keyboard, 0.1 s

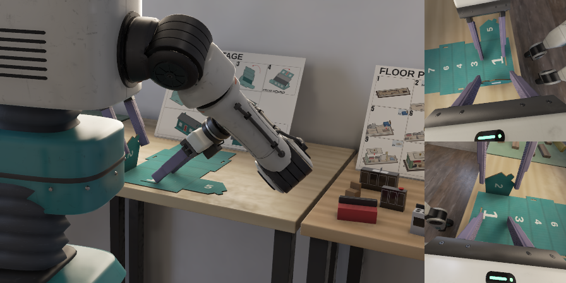R -97 481 1408, -65 70 29, 41 0 91, 70. L -180 426 1444, 39 91 -17, -41 0 -91, 84. Base. Camera 501, 1 27 96, 100 -4 0

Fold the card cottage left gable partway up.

L> z20
